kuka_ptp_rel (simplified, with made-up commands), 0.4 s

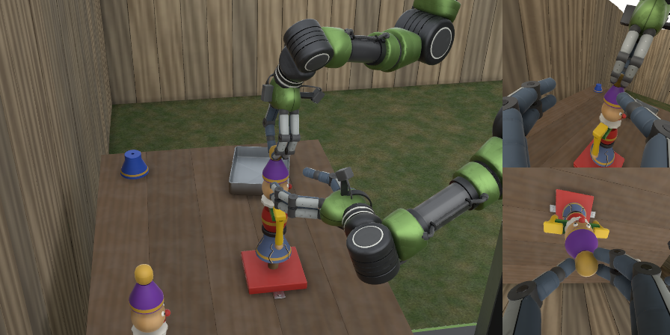R joints -30 18 89 -34 -104 -80, 555 -4 324, 14 18 -97, -26 96 14, 22, tips 0 -21 146, 12 17 147, -12 18 147. L joints 19 9 63 83 -110 -20, 549 133 328, 62 -79 0, -79 -62 0, 75, tips 0 47 146, 12 -45 147, -12 -45 147. Torso joints 836. Base. Camera 788 1139 991, -13 -84 -52, -99 15 0

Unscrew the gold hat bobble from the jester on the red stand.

R: PTP_REL {A1 1.42, A2 -3.13, A3 4.50, A4 2.22, A5 12.38, A6 -20.85}
R: GRIP(2.4)
R: SET_thumb({thumb_x 0.0, thumb_y 18.7, thumb_z -12.8})
R: SET_index({index_x 0.0, index_y -19.5, index_z -9.7})
R: SET_middle({middle_x 0.0, middle_y -19.7, middle_z -9.5})
L: PTP_REL {A1 0.02, A2 -0.16, A3 0.27, A4 0.02, A5 -0.03, A6 0.07}
L: GRIP(75.6)
